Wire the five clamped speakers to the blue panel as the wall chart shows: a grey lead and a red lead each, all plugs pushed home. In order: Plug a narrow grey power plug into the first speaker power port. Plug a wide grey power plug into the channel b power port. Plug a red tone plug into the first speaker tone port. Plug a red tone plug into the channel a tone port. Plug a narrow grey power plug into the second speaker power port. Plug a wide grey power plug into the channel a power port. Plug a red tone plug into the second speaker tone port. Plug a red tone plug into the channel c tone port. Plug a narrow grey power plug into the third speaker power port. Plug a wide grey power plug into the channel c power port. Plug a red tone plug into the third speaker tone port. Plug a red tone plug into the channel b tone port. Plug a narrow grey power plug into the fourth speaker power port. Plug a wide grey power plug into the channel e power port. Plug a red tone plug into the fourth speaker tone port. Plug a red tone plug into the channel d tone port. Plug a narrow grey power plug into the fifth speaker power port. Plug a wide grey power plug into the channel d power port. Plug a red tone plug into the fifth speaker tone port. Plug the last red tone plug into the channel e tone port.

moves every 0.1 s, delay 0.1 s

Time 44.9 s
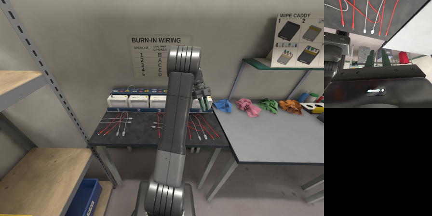C538 R567617391527576441591500542019e516531349 E503538

R519547484489511496500
R512546489490509496500
R506539494493506497500
R502530497495504498500
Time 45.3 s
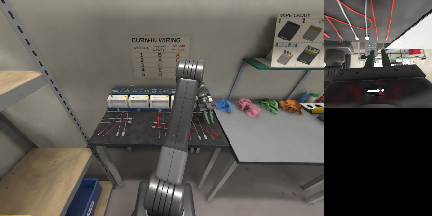C538 R575638385521564426596500527019e525545362 E503538

R500516498
hold
R499499499
hold
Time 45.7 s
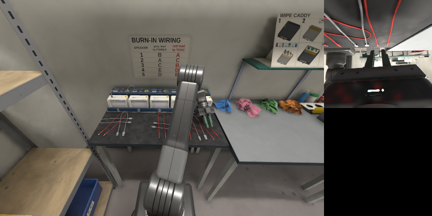C538 R575644385520561424597500525019e528551367 E503538

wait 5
R498499499500501500500
hold
hold
hold
R502505488500499500500
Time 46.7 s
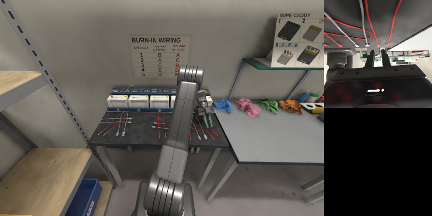C538 R575644385519561423597500524019e528551367 E503538

R504511477500498500500
R505514476501497500500
R504514481
R502512487500499500500
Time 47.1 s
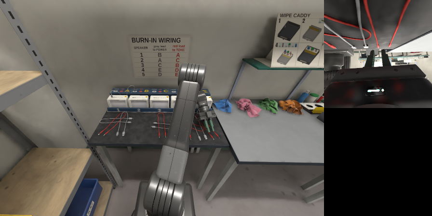C538 R577648377521562424596500527019e529549365 E503538

R501510492
hold
R500501498
R499500499500500499481
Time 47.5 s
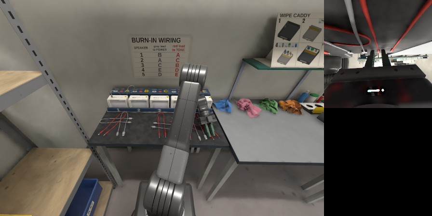C538 R577653374522562424596500528019e530550365 E503538

hold
hold
hold
hold
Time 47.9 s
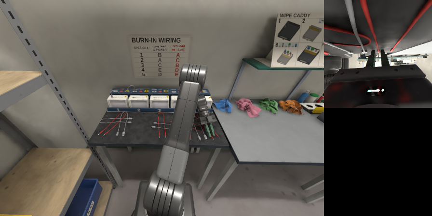C538 R577653374522561424596499528007e530550366 E503538

hold
hold
hold
R490489499503499501500
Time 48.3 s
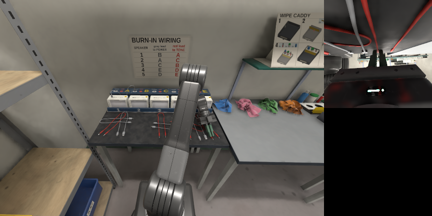C538 R577653374522561424596500528006e530550366 E503538

R477479499505497502500
R464470499507496502500
R456467499507496502500
R450465498508496503500
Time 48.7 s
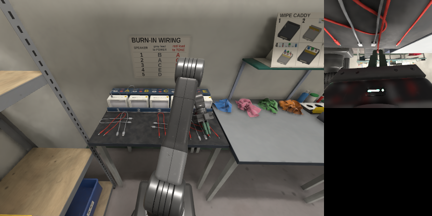C538 R568645374524567429595500532006e522541359 E503538

R446466498510495504500
R443466498510495505500
R441467498510495505500
R441468498510494505500
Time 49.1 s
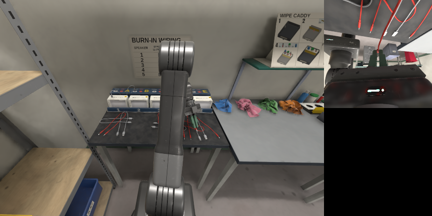C538 R545630373525577441592499539006e508525342 E503538

R441469498510494506500
R440470499510495506500
R440470499510495506500
R439470498510494507500
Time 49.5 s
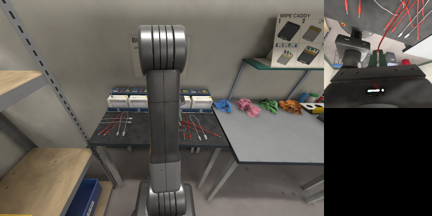C538 R519617373524587457588499547006e498515322 E503538

R439471498510494507500
R438472499509494507500
R438472500509494508500
R438472500509494508500
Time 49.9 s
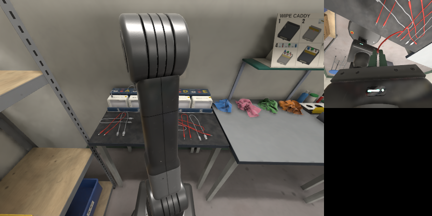C538 R493604373520594473583499555006e495511306 E503538

R438471500510494508500
R437472500510494509500
R437472500509494509500
R436472500508494509500
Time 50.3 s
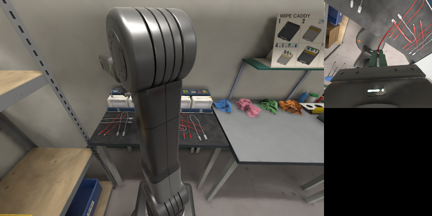C538 R466592373511599488578499563006e494510298 E503538

R436472501509494509500
R436472501509494509500
R435473503509493510500
R434477507509492511500
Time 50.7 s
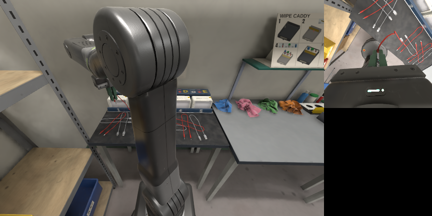C538 R438580373499600502572499570006e491510297 E503538

R437483514510492512500
R450499531510492513500
R467516548509493513500
R484527559508494511500
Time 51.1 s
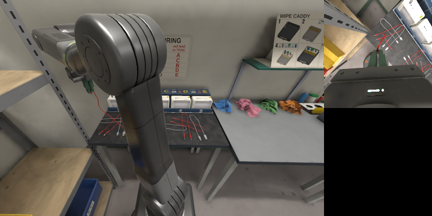C538 R412574380482597515562500578006e483512302 E503538

R495530561507494510500
R501530562507494509500
R503530563507495509500
R503531562506495509500
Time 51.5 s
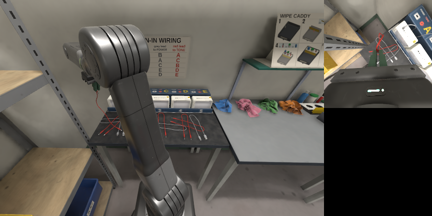C538 R407586405466591522555500584006e476516315 E503538

R503531561506495509500
R503533557505496509500
R503535551505496508500
R503535542504497506500
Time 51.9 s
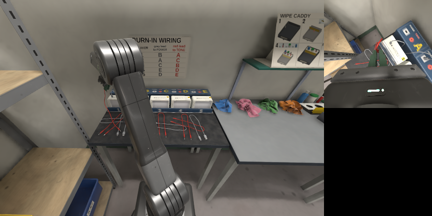C538 R408600431452584525548501588006e471525333 E503538

R503533532503498504500
R502529520502499503500
R502523511
R502512504
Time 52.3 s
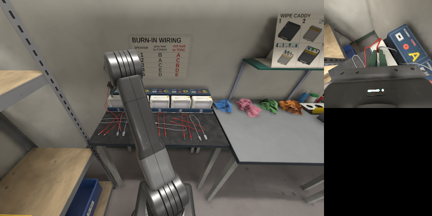C538 R408614445446580527545500589006e469534346 E503538

hold
hold
hold
hold
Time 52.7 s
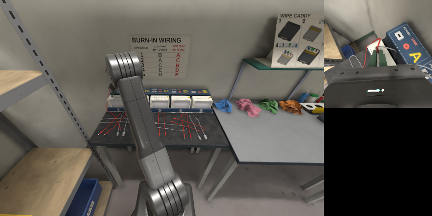C538 R408618446446579527545500589006e468535348 E503538

hold
hold
hold
hold
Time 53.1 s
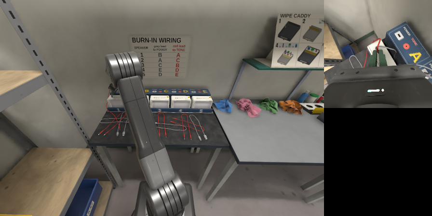C538 R408618446446579527545500589006e468535348 E503538

hold
R501499499
R502499499
hold
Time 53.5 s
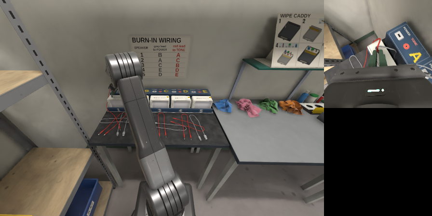C538 R408618446446579527545500589006e468535348 E503538

hold
hold
R502502500501500500500
R502505500
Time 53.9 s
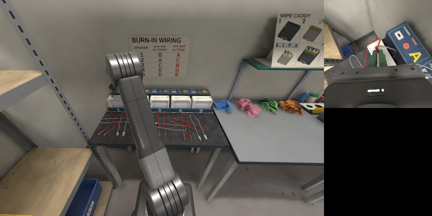C538 R409618446446579527545500589006e468535348 E503538

R501505500501500501500
R501505499
R501505499
R501506499
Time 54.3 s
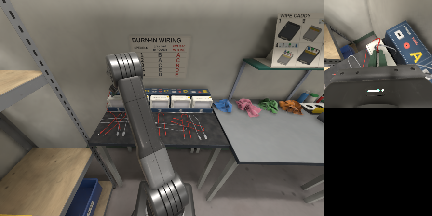C538 R409620447445579528545499589006e468536349 E503538

R502507500
R502509499
R502509499500500499500
R502510499
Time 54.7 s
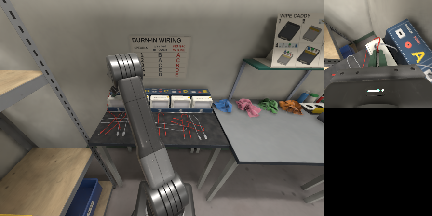C538 R409622447444578528545499589006e468536350 E503538

hold
R501506500
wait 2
R502503500
R502501500499500499514
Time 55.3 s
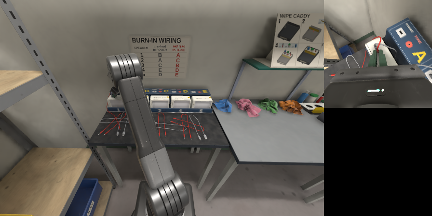C538 R409624447444578529544499590006e468537350 E503538

R502500500500500499513
hold
hold
hold
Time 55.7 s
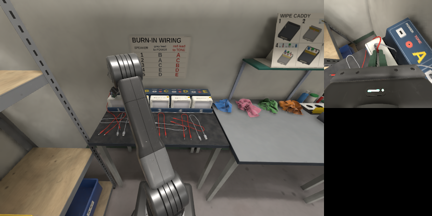C538 R409624447444578528544499590012e468537350 E503538

hold
R502496497
R507488493499501499500
R514479489498503497500
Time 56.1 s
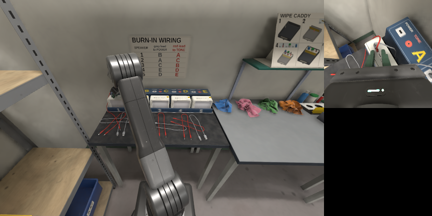C538 R410623446445579528545499590019e468537350 E503538

R518473484496506493500
R518473480494508490500
R514478479493509488500
R510484480492510488500
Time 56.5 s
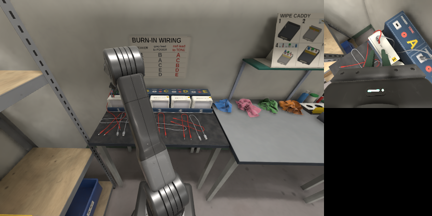C538 R417612439457586527553500585019e471530342 E503538

R507489481491510488500
R506491482491510488500
R506493483491511488500
R505495482490511489500
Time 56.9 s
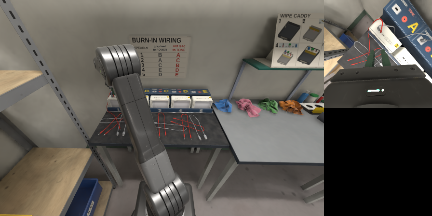C538 R419608432477595520565500576019e469528337 E503538

R505497482490510490500
R504498482489510490500
R504500483489510490500
R504502483489510491500
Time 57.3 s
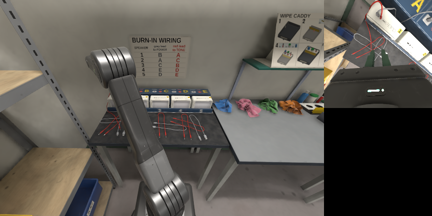C538 R421607424495600507577500564019e465530338 E503538

R504503482488510491500
R504505482487510492500
R503507483487510493500
R504509483487511493500
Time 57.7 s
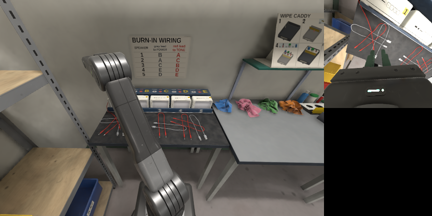C538 R422609417507599488586500552019e460534341 E503538

R504512483487511493500
R503516483487510494500
R503520485486510495500
R503524486486510495500
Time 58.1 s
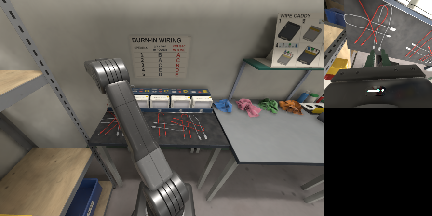C538 R423615410513594467593500537019e457540347 E503538

R503530487486510495500
R502535487486510496500
R502540490488509497500
R502541493489508498500
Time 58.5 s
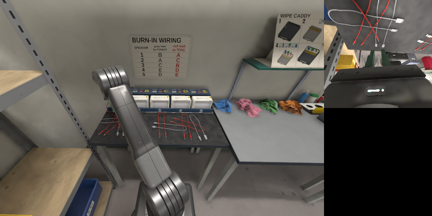C538 R424630404513583446597500523019e454549355 E503538

R501535496492506499500
R501527498495505499500
R501514499497503500500
R501504499
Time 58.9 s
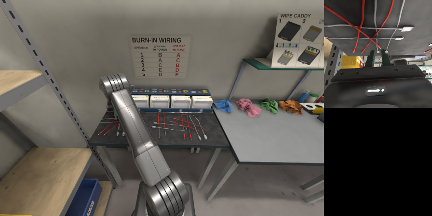C538 R424644403509577436599499514019e452559362 E503538

hold
hold
hold
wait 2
R503505490501499500500
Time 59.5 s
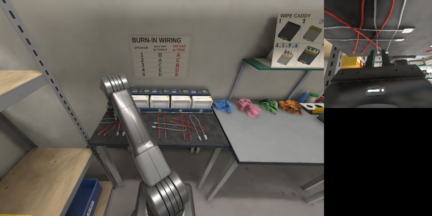C538 R424645403509576436599500514019e452560363 E503538

R504511481
R504513480
R503513485500499500500
R502512490
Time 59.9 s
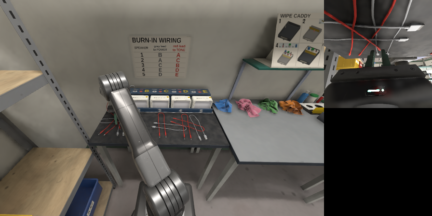C538 R426649397510577437599500515019e452557360 E503538

R502509494
R502505497
hold
hold
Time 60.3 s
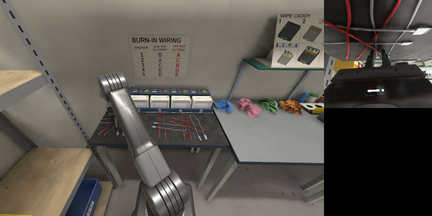C538 R426653395510577437599500515019e451557360 E503538

R500499499500500500481
hold
hold
hold
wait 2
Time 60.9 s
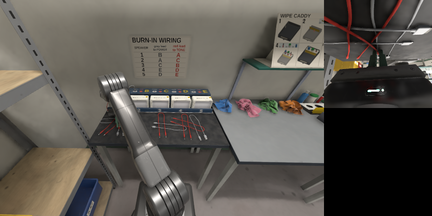C538 R426653395510577436599500515006e451557360 E503538

hold
hold
R501484502503500501500
R500469505506501501500
R499458511510501501500
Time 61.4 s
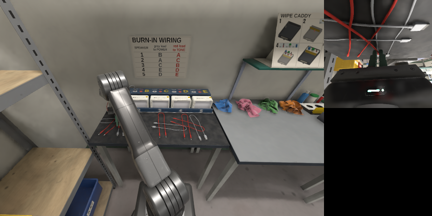C538 R426649395510579439599500515006e452555359 E503538

R498454517513501502500
R498455522516502503500
R497459525518502503500
R497464527519502502500
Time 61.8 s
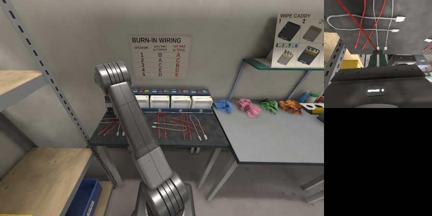C538 R425630404506590456599500513006e457544351 E503538

R497468528519502502500
R497473529519502502500
R497476529519502502500
R496478529519502502500
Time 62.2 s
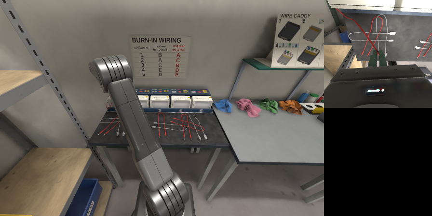C538 R423617417502599483600500509006e460537345 E503538

R496479530519502502500
R496482531519502502500
R496484532519502502500
R496486532519502501500
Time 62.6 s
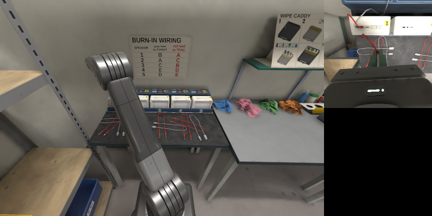C538 R421608431499599511600500506006e461534342 E503538

R496488532520502501500
R496491533520502501500
R496493533519502501500
R496496534519502501500
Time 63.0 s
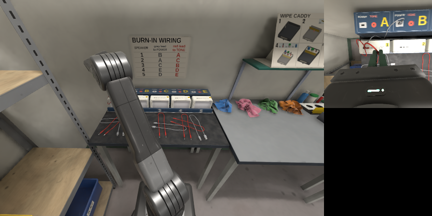C538 R419604446499592539600500503006e461534341 E503538

R496499535520502500500
R496504536520502500500
R496510535519502500500
R497518531517502500500
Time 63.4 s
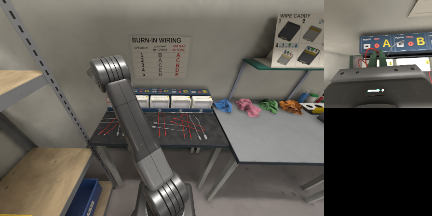C538 R417604462501577564600499500006e458537344 E503538

R498526526514502500500
R499528516509501501500
R499524506504500501500
R501513500
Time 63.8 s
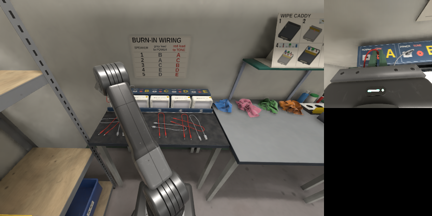C538 R416615471502565576600500497006e455545351 E503538

hold
hold
R501500499
R501500499501500500500
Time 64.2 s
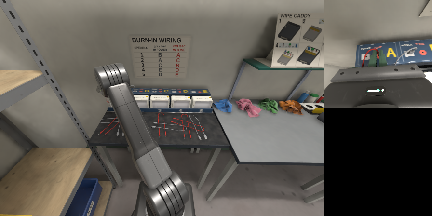C538 R416617471502565576600500497006e455546352 E503538

hold
hold
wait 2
R500500500
R500503500
